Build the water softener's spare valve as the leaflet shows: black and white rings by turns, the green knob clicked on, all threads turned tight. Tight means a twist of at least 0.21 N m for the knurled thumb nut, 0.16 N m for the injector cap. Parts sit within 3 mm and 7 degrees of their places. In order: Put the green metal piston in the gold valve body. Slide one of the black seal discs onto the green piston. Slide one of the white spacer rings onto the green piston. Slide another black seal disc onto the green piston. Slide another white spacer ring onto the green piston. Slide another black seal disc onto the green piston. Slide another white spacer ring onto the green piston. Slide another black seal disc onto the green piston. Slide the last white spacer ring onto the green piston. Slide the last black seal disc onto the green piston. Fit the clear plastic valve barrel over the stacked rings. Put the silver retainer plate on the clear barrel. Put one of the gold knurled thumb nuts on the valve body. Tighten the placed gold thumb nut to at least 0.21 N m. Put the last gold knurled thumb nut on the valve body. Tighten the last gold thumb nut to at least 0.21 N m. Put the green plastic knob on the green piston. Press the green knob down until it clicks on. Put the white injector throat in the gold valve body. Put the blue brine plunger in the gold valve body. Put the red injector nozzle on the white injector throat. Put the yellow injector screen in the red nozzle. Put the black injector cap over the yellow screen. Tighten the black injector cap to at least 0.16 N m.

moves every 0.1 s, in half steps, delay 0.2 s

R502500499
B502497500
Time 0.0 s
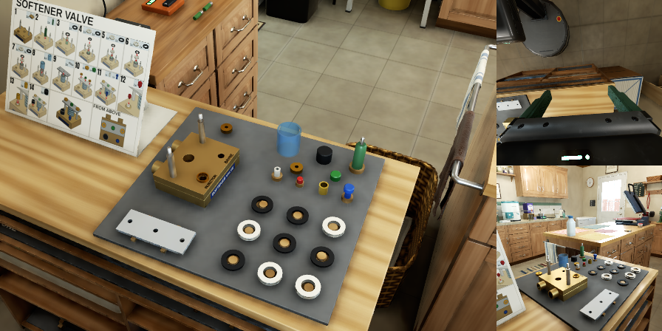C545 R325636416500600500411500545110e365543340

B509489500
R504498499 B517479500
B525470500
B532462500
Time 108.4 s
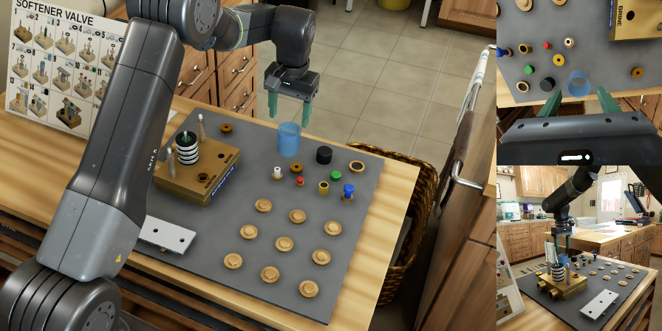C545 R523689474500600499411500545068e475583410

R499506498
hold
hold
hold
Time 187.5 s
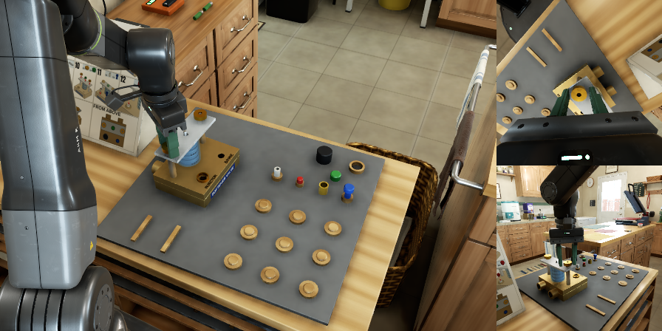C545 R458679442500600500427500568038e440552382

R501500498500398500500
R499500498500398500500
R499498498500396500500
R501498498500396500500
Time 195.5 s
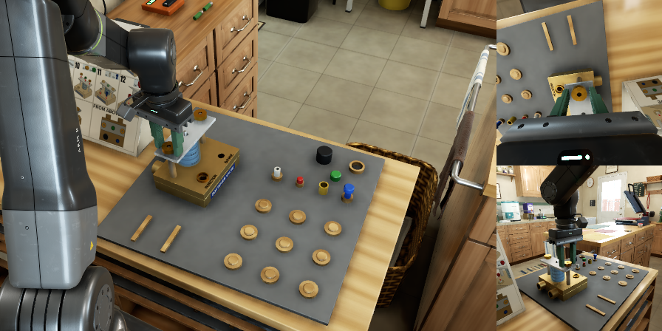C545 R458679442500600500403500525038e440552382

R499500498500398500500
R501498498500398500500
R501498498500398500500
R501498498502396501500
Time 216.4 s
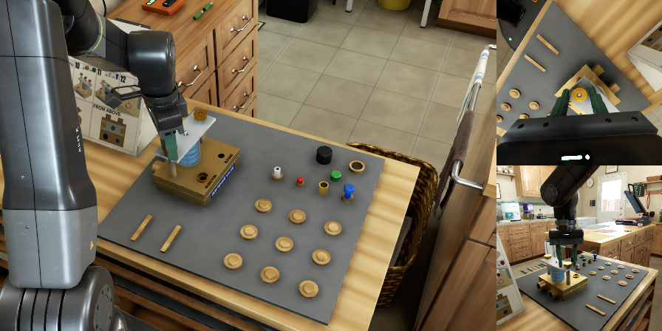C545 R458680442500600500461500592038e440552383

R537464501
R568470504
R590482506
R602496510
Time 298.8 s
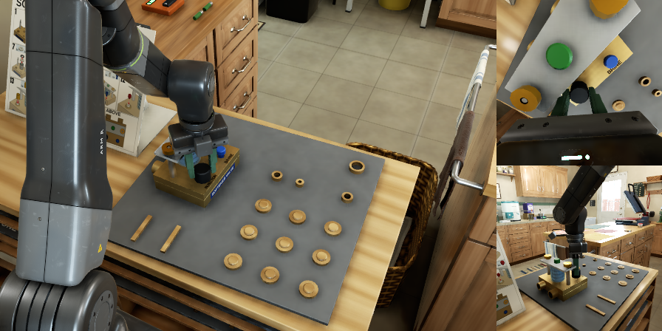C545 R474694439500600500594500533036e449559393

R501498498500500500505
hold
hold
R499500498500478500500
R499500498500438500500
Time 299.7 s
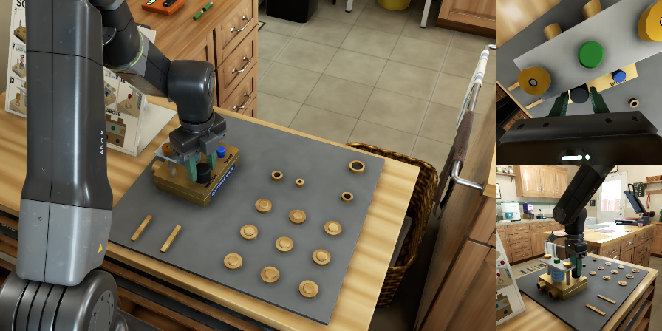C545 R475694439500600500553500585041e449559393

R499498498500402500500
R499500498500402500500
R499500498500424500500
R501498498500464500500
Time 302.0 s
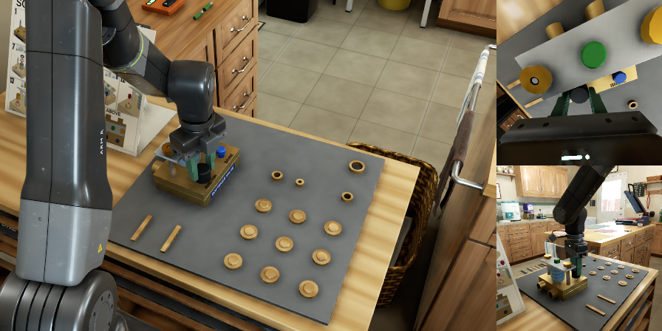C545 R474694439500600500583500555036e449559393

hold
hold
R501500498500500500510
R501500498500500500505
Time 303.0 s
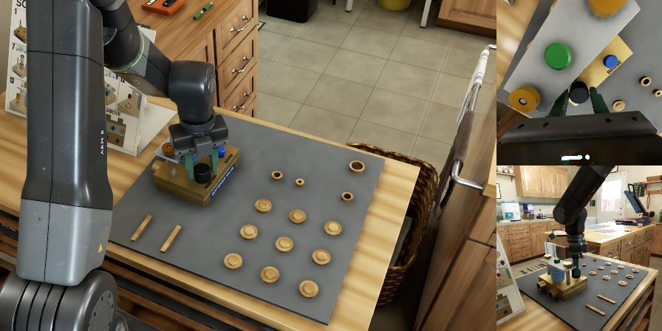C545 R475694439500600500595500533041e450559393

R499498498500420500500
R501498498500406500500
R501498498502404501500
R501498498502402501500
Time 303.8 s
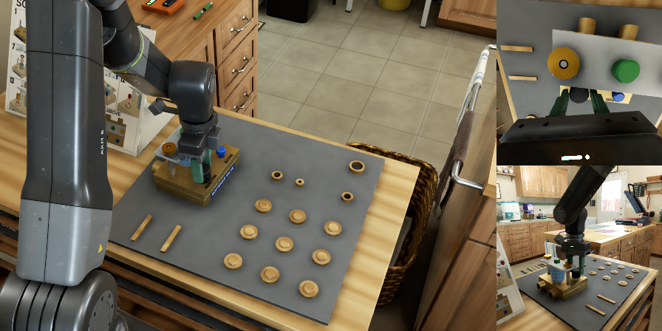C545 R475694439500600500509500600041e449559393

R499498498500480500500
R499498498
hold
R501498498500502500485
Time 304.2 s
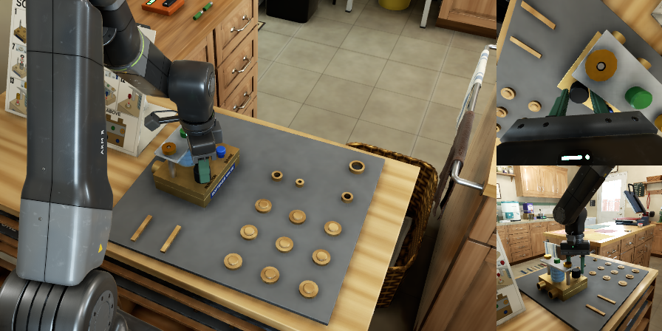C545 R474694439500600500473500596041e449559393

hold
hold
hold
hold
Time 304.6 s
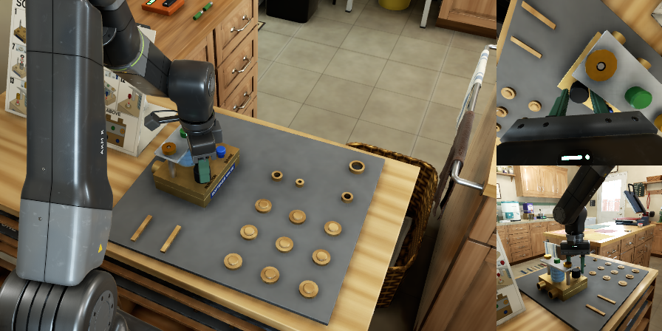C545 R475694439500600500474500597036e450559393

hold
R499500498500506500500
R499500498500542500500
R499500498500578500500
R499500498500594500500
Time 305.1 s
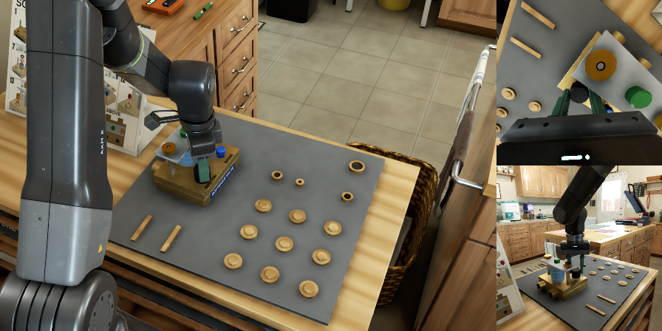C545 R475694439500600500480500598036e449559393

R499500498500598500500
R501500498500598500500
R501500498500598500500
R500500500500598500500
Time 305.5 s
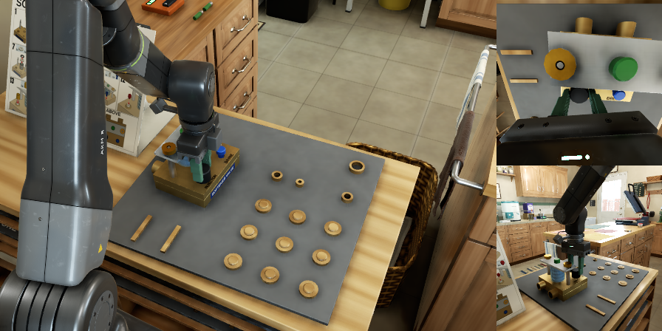C545 R475694439500600500549500587036e450559393

R500500500500592500500
R500500500500556500500
R500500500500520500500
hold
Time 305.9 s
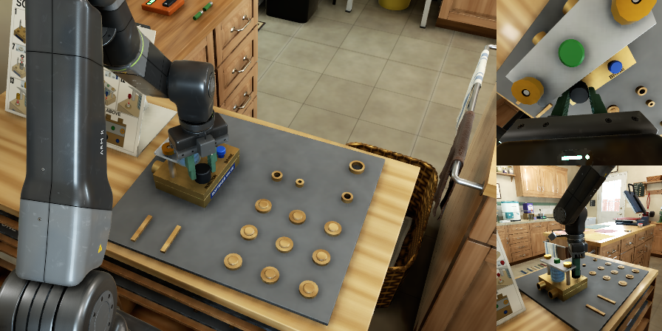C545 R475694439500600500593500536036e449559393

hold
R500500500500498500510
R500500500500498500505
hold
hold
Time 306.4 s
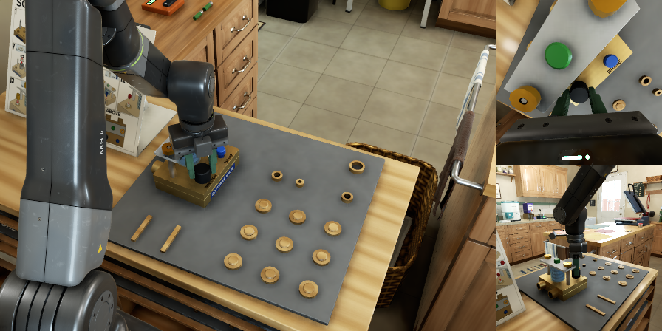C545 R475694439500600500595500532036e449559393

hold
R499498498
R499498498500494500500
R499498498500458500500
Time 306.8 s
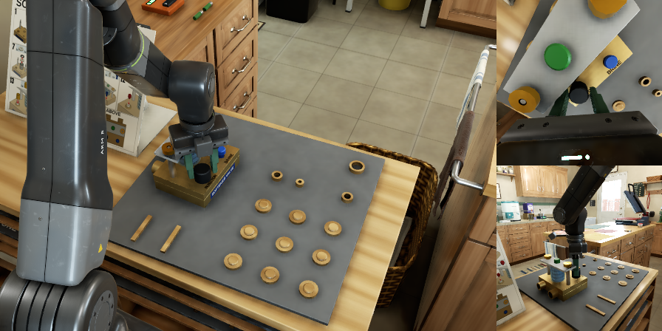C545 R475694440500600500595500533041e449559393

R501498498500420500500
R501498498500406500500
R501498498500404500500
R499498498500402500500
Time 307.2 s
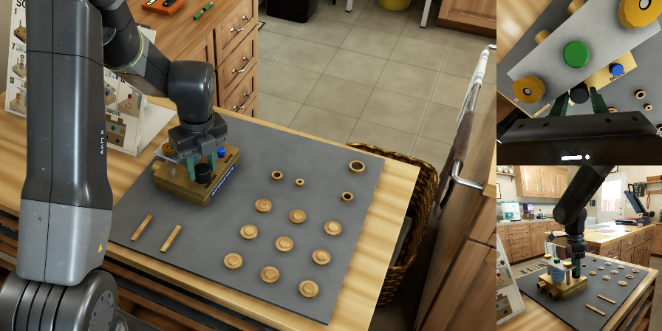C545 R475694440500600500574500567041e449559393

R499500498500402500500
R501500498500402500500
R501498498500408500500
R501498498500444500500
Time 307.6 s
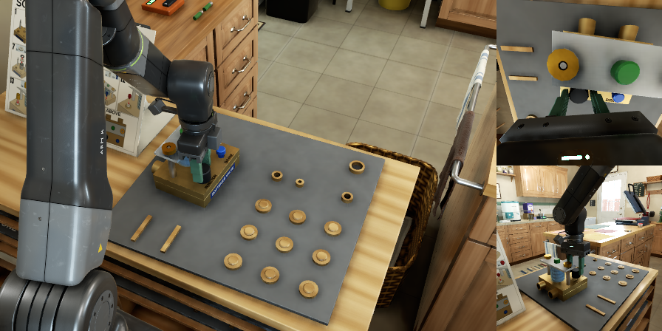C545 R475694440500600500499500600041e449559394

R499498496500480500500
hold
hold
R501500498502502501485
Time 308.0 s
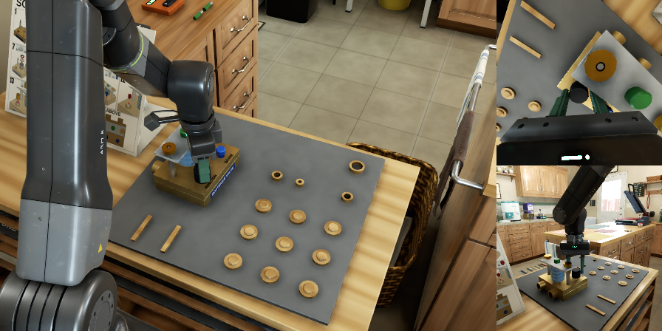C545 R475694439500600500473500596041e449559393

hold
R499498498500500500500
hold
R499498498500506500500
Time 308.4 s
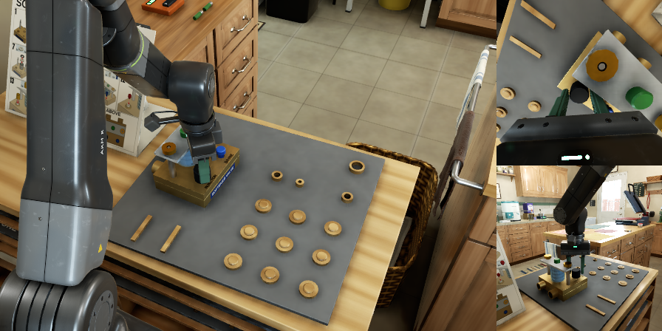C545 R475694439500600500474500597036e449559393

R499498498500542500500
R499498498500580500500
R499498498500594500500
R499498498500596500500
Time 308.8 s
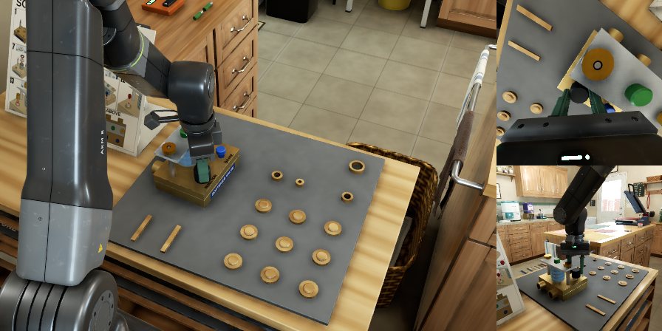C545 R475694439500600500505500600035e449559393

R498498499500598500500
R498498499500600500500
R498498499500598500500
R500498500500590500500
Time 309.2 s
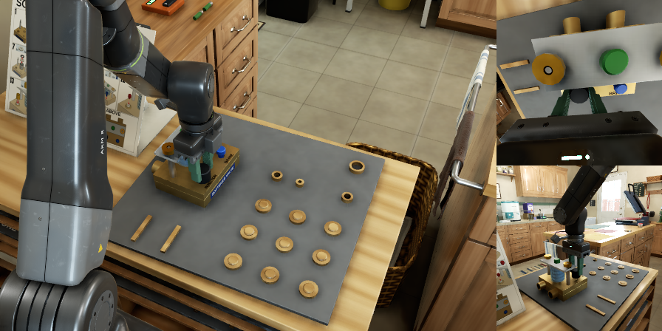C545 R475695439500600500572500570035e449559393

R500498500500556500500
R500498500500520500500
hold
hold
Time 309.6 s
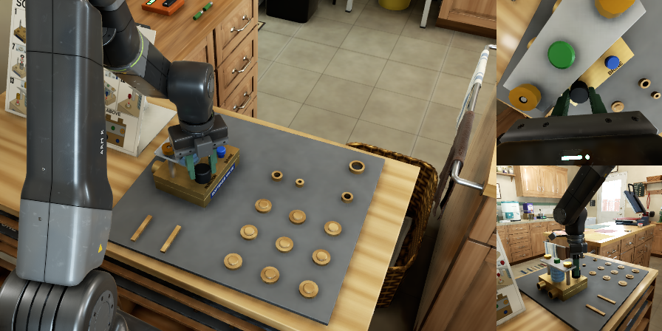C545 R475695439500600500595500533035e449559394

R500498500500500500510
R500498500500500500505
hold
hold
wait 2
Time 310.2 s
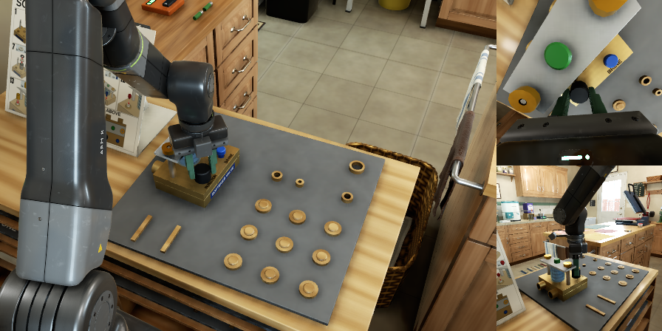C545 R475694439500600500595500532040e449559394

R499498498500492500500
R499498498500458500500
R501498498500420500500
R501498498500404500500
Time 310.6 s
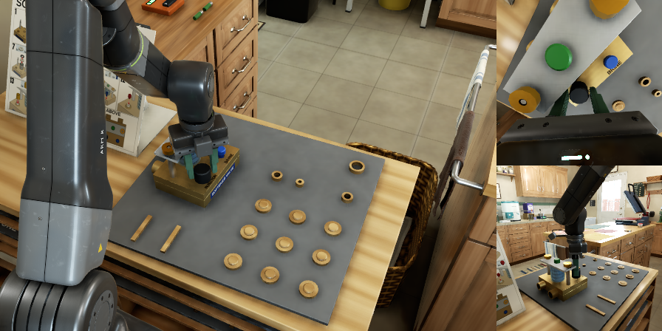C545 R474694439500600500589500545040e449559394

R501498498500402500500
R499500498500402500500
R499500498500402500500
R499498498499402502500
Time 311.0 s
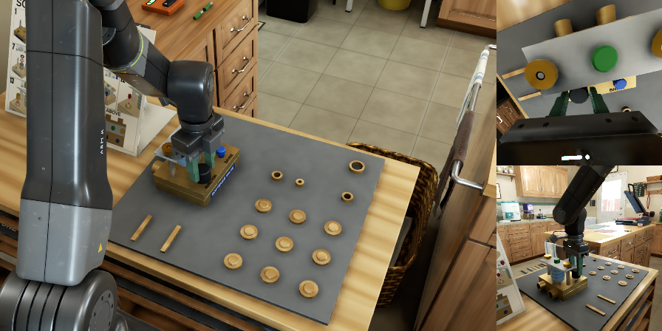C545 R475694440500600500535500594040e449559394

R501498498499410502500
R501498498500444500500
hold
hold
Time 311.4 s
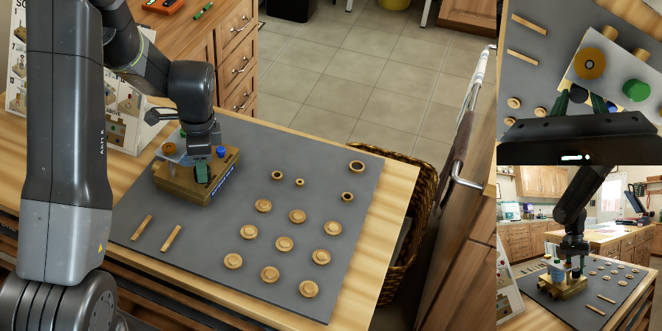C545 R475694440500600500475500597040e449559394

hold
R501500496500500500486
hold
R499498498
hold
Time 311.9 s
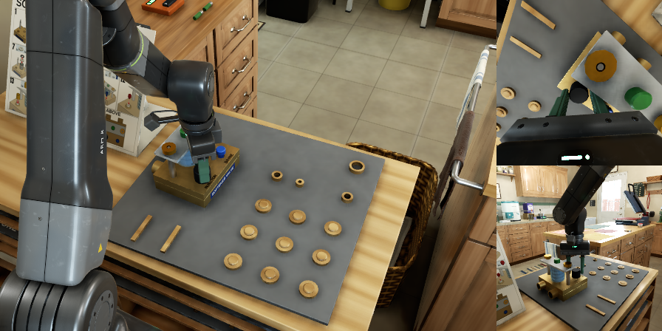C545 R475695439500600500474500597040e449559394

hold
hold
R499498498502522501500
R499498498502562501500
R499498498502590501500
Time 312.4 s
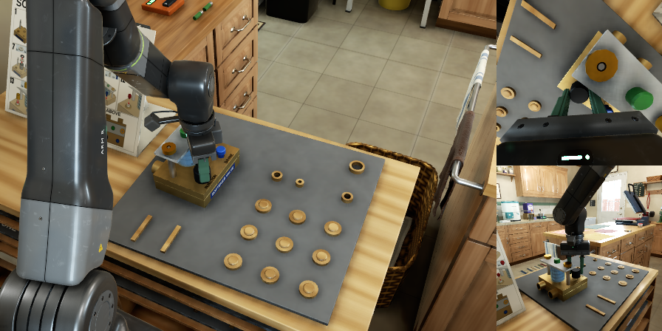C545 R475695439500600500480500598035e449559394

R499498498502598501500
R498498499500598500500
R498498499500598500500
R498498499502598499500
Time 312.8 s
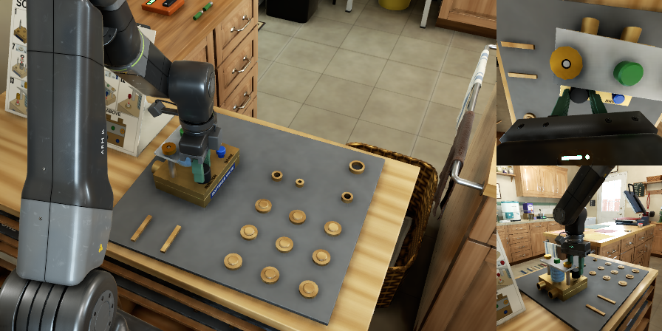C545 R475695439500600499549501587035e450559394

R500498500501600498500
R500498500500576500500
R500498500502536499500
hold
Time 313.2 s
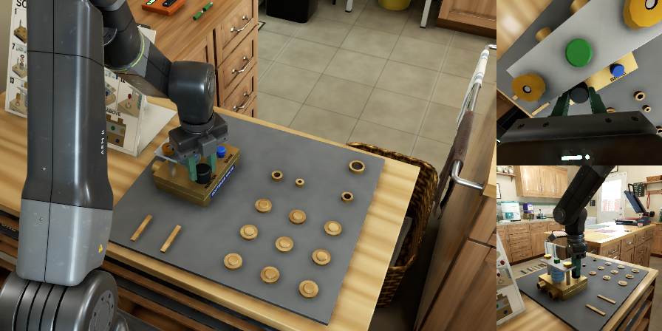C545 R475695439499600499593501536035e450559394

hold
R500498500500500500510
R500498500500500500505
hold
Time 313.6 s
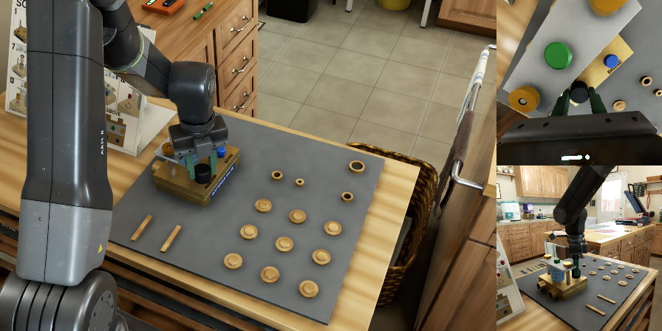C545 R475695439499600499595501532035e450559394

hold
hold
hold
R499498498501492498500
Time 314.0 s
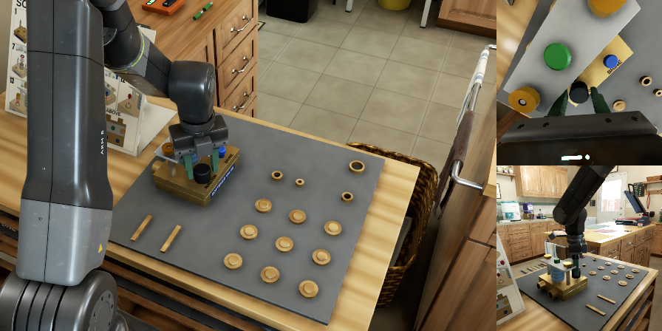C545 R475695439500600500595500532040e450559394

R499498498500458500500
R499498498500420500500
R501500498502404501500
R501500498500402500500
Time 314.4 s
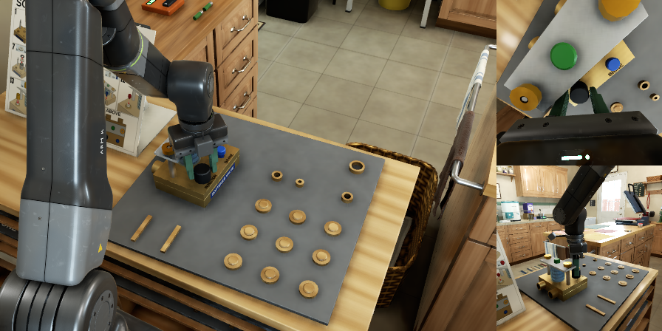C545 R474694440500600500585500552040e449559394

R501498496500404500500
R499498498500402500500
R499498498500402500500
R501498498500410500500
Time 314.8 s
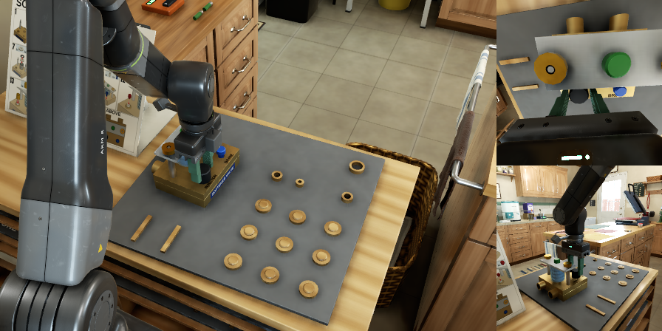C545 R475695439500600500527500596040e449559394

R501498498500444500500
R499498498500480500500
R499500498
hold
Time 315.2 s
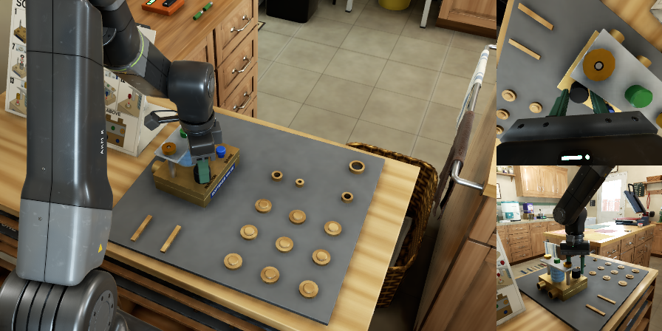C545 R475694439500600500474500597040e449559393

hold
R501498498
R501498498500500500486
hold
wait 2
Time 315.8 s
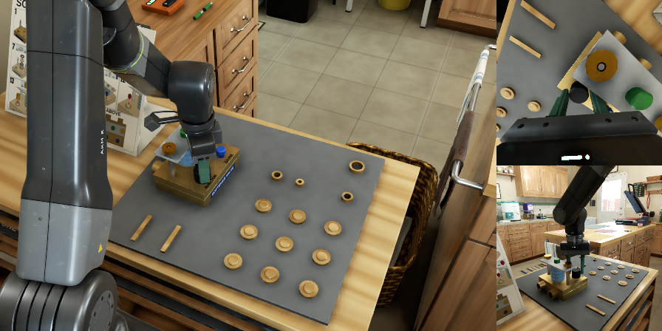C545 R475695439500600500474500597040e449559394

hold
hold
R499498498500522500500
R499498498500562500500
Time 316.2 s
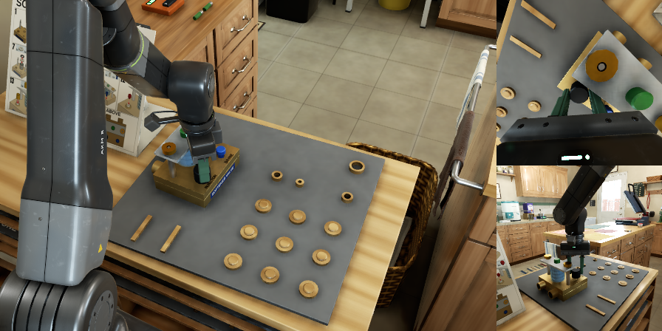C545 R475695439500600500476500597036e449559394

R499498498500590500500
R499498498500598500500
R499498498502598501500
R498498499500598500500
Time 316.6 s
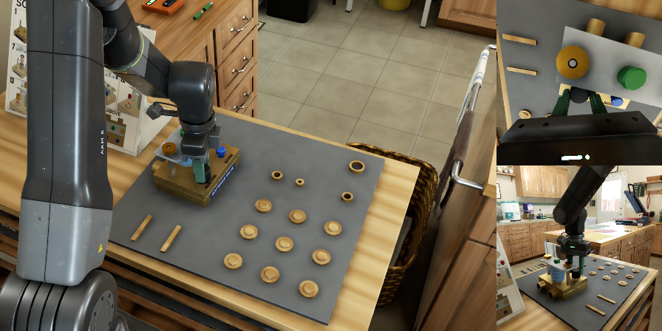C545 R475695439500600500541500591036e449559394

R500498500500598500500
R500498500502598501500
R500498500500576500500
R500498500500536500500
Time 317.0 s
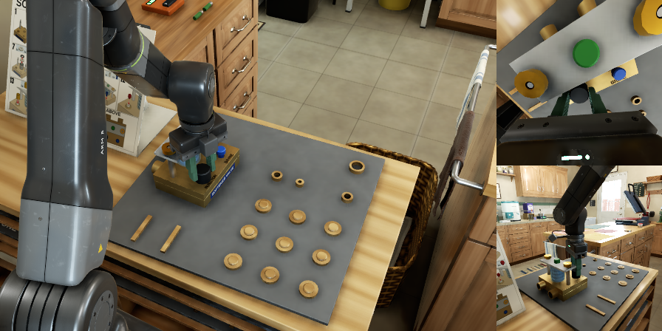C545 R475695439500600500591500541036e450559394

hold
hold
R500498500502500499510
R500498500502500499505
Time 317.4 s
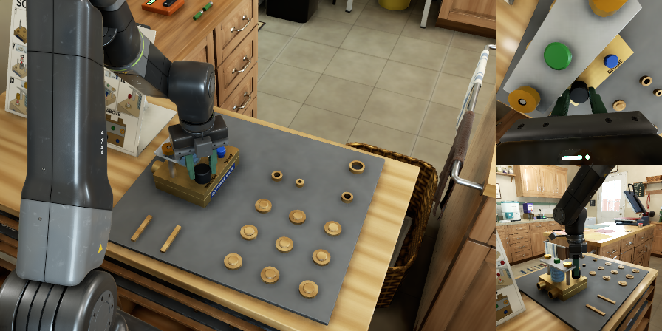C545 R475695439500600499595500532036e450559394

R500498500500498500500
hold
hold
hold
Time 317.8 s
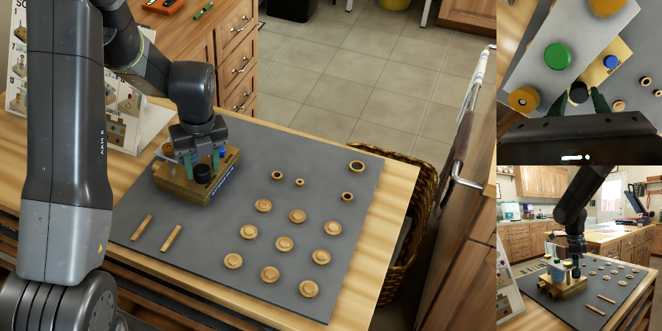C545 R475695439500600500594500533042e450559394

R499500498500494500500
R499500498500458500500
R501498498500420500500
R501498496500406500500
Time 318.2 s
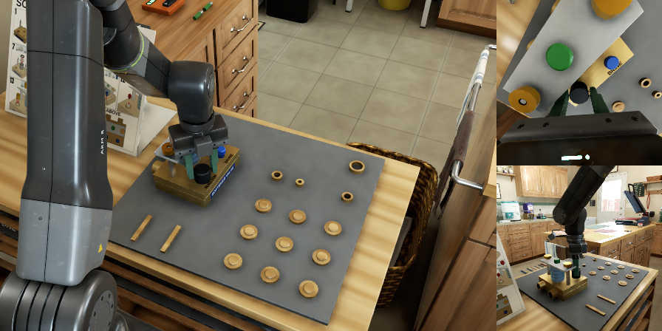C545 R474695440500600500589500545041e449560394

R501498496502404501500
R499498498502402501500
R499498498500402500500
R499498498500402500500
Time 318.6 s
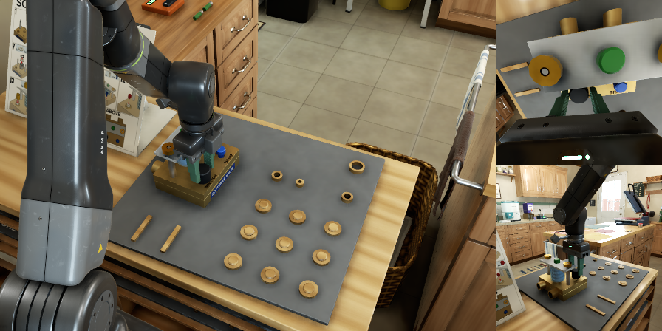C545 R475695439500600500536500593041e450559393

R501500498500408500500
R501500498500444500500
R501498498500482500500
hold
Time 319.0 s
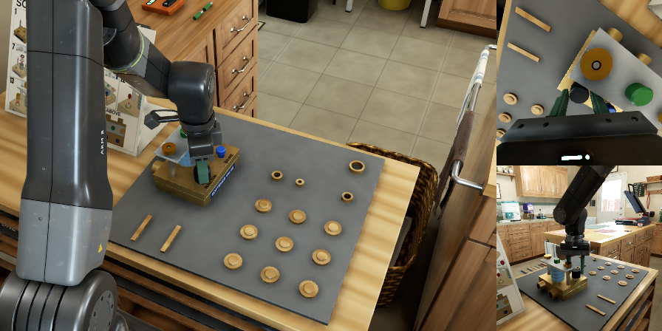C545 R475695439500600500475500597041e450559394

R499498498500500500500
R499498498500500500485
hold
hold
hold
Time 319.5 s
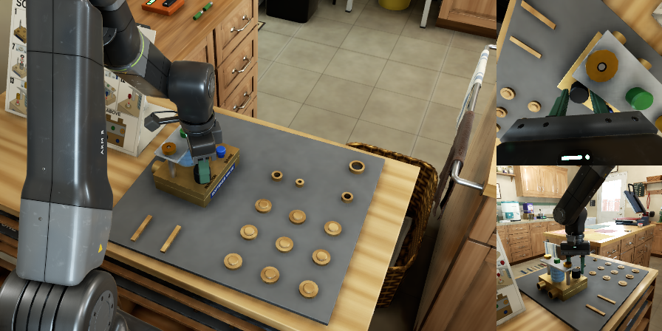C545 R475695439500600500474500597039e450559394

R501500498500506500500
R501500498500542500500
R501500498500580500500
R501500498500594500500
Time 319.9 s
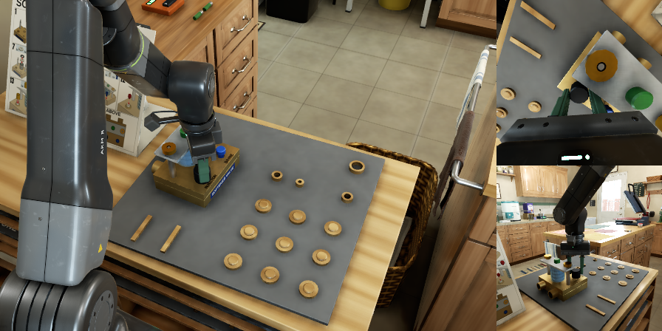C545 R475695439500600500480500598036e450559394

R501500498500596500500
R501500498500598500500
R501500498500598500500
R501500498500598500500
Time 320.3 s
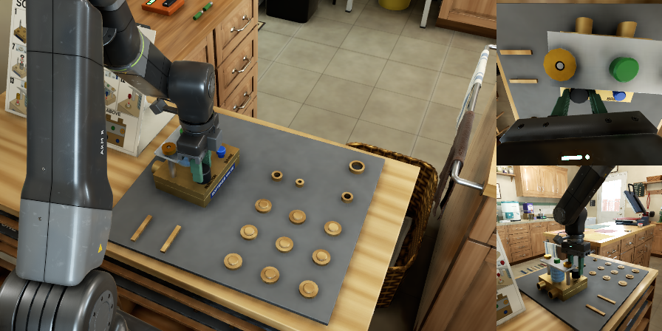C545 R475695439500600500557500582036e450559394

R501500498500592500500
R501500498500558500500
hold
hold
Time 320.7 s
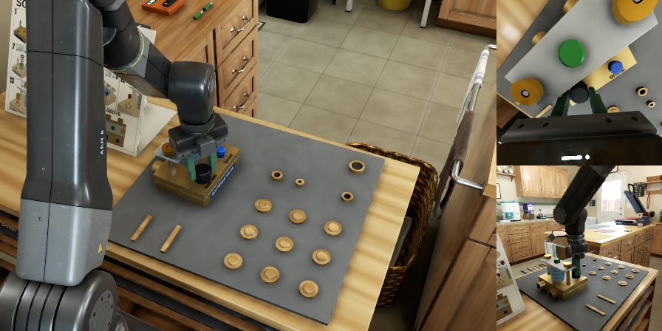C545 R475695439500600500594500534036e450559394

hold
R501500498500500500510
R501500498500500500505
hold
hold
